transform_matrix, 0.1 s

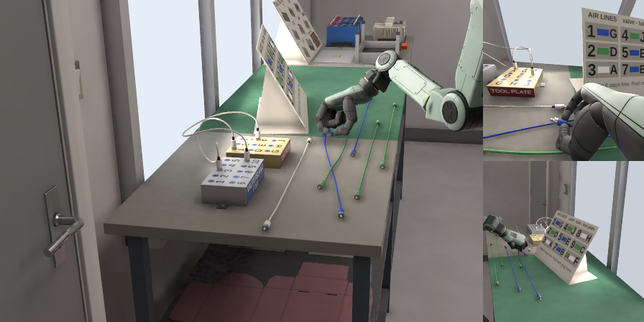R 488 -284 22, 17 46 -87, 94 -35 0, 0, tips 20 43 128, 25 69 131, 8 54 76, -14 52 67. Base. Camera 274 1637 673, 23 -91 -35, -97 -23 -4
matrix: 0.304 0.938 0.166 0.488 0.820 -0.347 0.456 -0.284 0.485 -0.002 -0.874 0.022; gripper: 0.000; thumb: 0.020 0.043 0.128; index: 0.025 0.069 0.131; middle: 0.008 0.054 0.076; ring: -0.014 0.052 0.067
base: 0.000 0.000 0.000

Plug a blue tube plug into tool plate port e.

matrix: 0.292 0.944 0.155 0.490 0.835 -0.330 0.440 -0.283 0.466 0.001 -0.885 0.023; thumb: 0.022 0.050 0.125; index: 0.026 0.061 0.126; middle: 0.008 0.053 0.076; ring: -0.014 0.051 0.067
